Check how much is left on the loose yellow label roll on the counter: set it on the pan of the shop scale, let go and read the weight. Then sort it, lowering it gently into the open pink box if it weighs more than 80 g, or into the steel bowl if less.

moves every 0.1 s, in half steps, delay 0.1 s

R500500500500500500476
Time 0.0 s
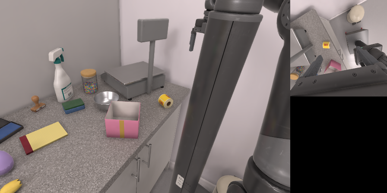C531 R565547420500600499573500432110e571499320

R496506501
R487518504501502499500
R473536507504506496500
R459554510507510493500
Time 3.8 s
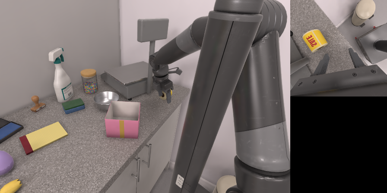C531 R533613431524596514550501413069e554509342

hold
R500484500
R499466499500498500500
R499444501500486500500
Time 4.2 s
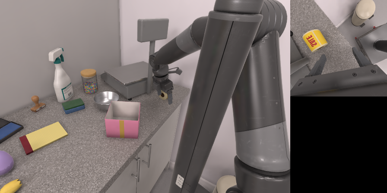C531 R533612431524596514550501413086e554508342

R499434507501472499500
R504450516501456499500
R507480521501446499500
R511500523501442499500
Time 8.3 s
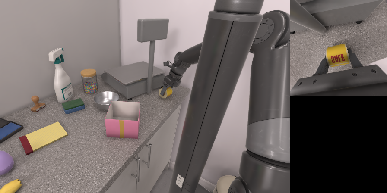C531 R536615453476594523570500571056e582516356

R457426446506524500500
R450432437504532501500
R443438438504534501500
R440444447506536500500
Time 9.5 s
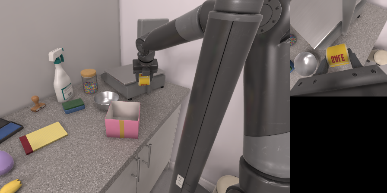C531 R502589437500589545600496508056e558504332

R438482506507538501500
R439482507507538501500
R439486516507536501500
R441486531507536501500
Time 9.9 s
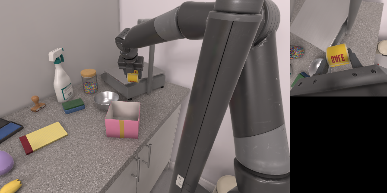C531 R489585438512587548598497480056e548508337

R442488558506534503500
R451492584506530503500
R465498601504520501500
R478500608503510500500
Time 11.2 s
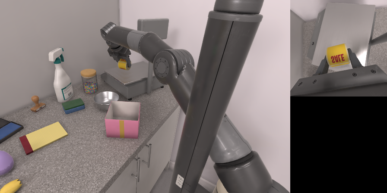C531 R476585476523585547590500456056e523543369

R500512500
R500526500
R500534500
R500528500
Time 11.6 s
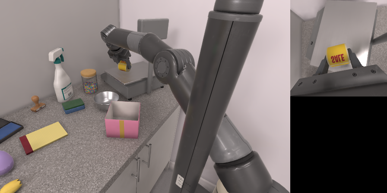C531 R476588476523585547590500456056e523543369

R500522500
R500516500
R499510499
hold
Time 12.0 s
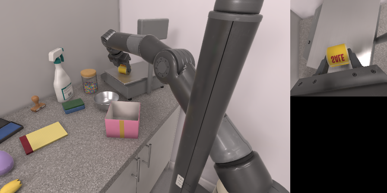C531 R476593476523585548590500456056e524543369

hold
R500502500499500501516
hold
hold
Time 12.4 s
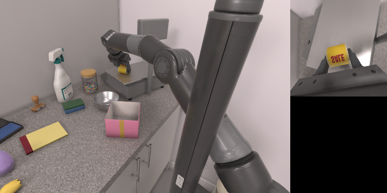C531 R476593476523585548590500456056e524543368

hold
hold
hold
R499492496500500500514
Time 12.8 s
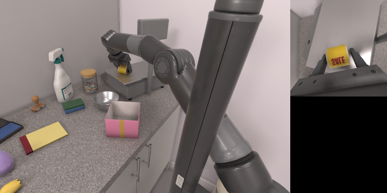C531 R476593476523585547590500456072e524543369

R496482490
R490462482
R484438473503500500500
R481416476508496497500
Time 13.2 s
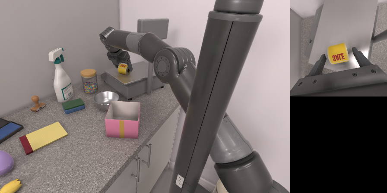C531 R474588473523585547590500456086e523541367

R483402492517492494500
R486400511524490490500
R492408528528490489500
R493414538532488487500
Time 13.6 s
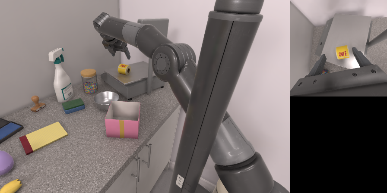C531 R471569473524577559592501461086e522537362

R495416542534486489500
R493420538531486489500
R495426537530488490500
R496440530525490491500
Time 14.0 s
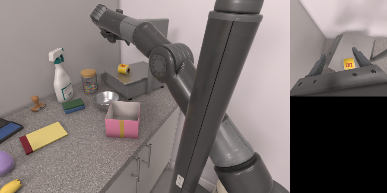C531 R470552481524560576595500470086e519537361

R497456520517494494500
R497476511510496496500
hold
R500496500
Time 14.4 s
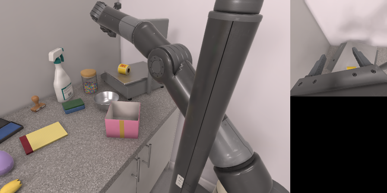C531 R469544485522550583597500474086e519538360

hold
hold
hold
R500510494496502501500
R501522490492504503500
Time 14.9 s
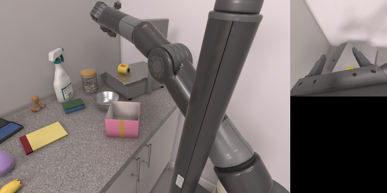C531 R470544485522550584597500474086e519537360

R503542480484506507500
R504556473480510509500
R507568465473512510500
R507576462470512510500
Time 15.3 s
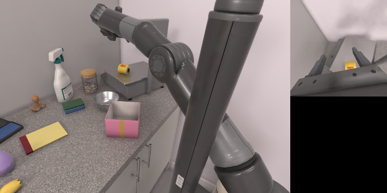C531 R470552481524559577595501470086e519537360

R508578460469512511500
R505578460469512511500
R505572463470512510500
R503562466473512510500
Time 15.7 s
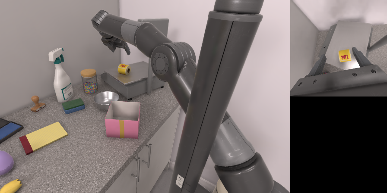C531 R471567473524575561592501462086e521536361

R503546475480508509500
R501528484487506504500
R500512492493502501500
hold
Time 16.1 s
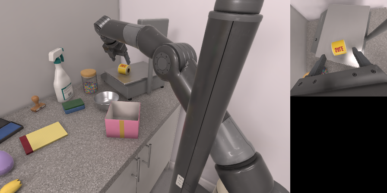C531 R472577468524584548590500456086e522537363

hold
R500500500
R501502501
R503512506
R506524511e510502510
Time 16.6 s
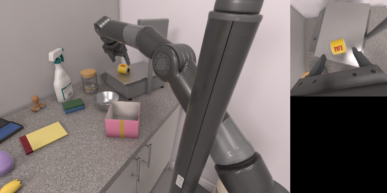C531 R472578468523585547590500456086e522538363

R511542520
R514554528500498500496
R511552525
R510538521500500500460
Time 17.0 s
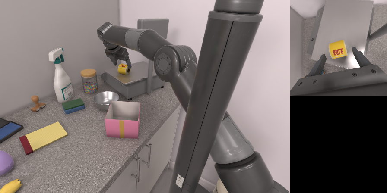C531 R474586471523585547590499456086e523540366

R507520513
R504512507
hold
hold
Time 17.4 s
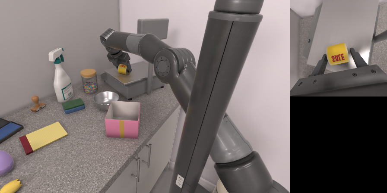C531 R475591474523585547590499456068e524542368

hold
hold
hold
hold
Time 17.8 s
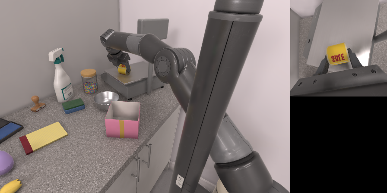C531 R475592474523585547590499456056e524542368

hold
R499484499
R497468494
R493452473499500501500
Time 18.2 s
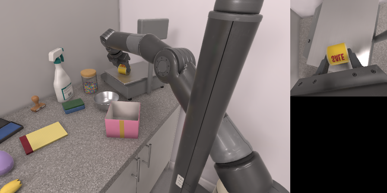C531 R475591474523585547590499456056e524542368

R493448448496502504500
R492458417492504506500
R492480397489506506500
R494496384487508507500
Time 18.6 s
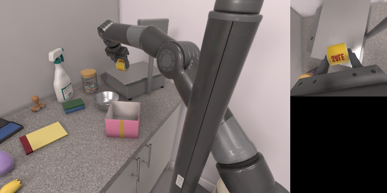C531 R474582465522587545589501455056e526534362

R498500383486508509500
R504500383483508511500
R506502383480510511500
R514504384479510513500
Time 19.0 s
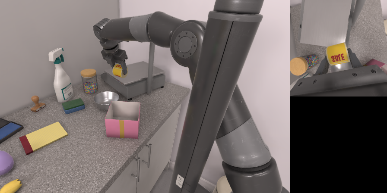C531 R473582441519592535587501451056e533520349

R518506383479510513500
R522506384479512513500
R522506384477512514500
R521506385477512514500
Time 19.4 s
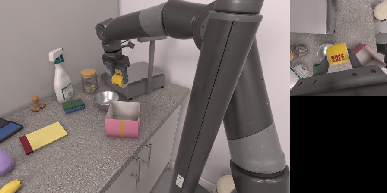C531 R477583417512597521583502444056e542510337

R521506385477512514500
R521508394479512513500
R518510408480510511500
R511518438487506507500
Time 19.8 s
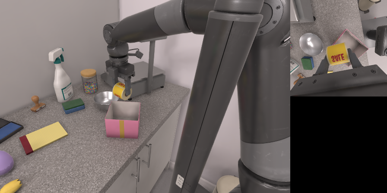C531 R481584394504600506578501437056e551503325

R504524470493502504500
R500516492
R501506499
hold
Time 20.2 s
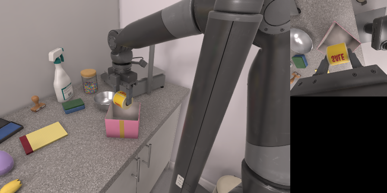C531 R482588386500600500576500435056e554501322

hold
R499512501
R499526501
R501548501
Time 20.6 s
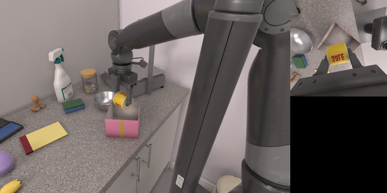C531 R482589386500600500576500435056e554501322

R501562501
R501574501
R500574500
R500570500
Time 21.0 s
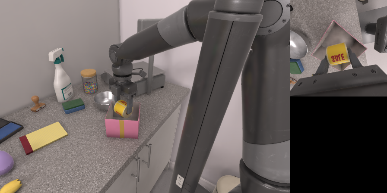C531 R482601386500600500576500435056e552503326

R501564501
R501546501
R501530501
R500518500
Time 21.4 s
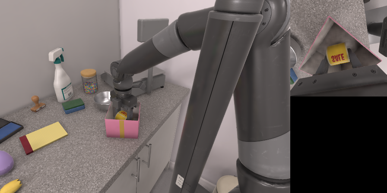C531 R483614387500600500576500435056e549505330

R500514500
R500508500
hold
hold
